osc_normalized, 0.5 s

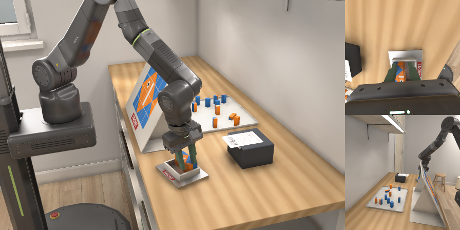R 426 -436 60, 16 5 -99, -95 -28 -17, 31. Base. Camera 163 -1298 650, 23 87 -43, 96 -27 -3

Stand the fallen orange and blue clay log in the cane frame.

[0.299, 0.358, 0.229, -0.010, 0.030, -0.168, 0.52, 0.000, 0.000, 0.000]
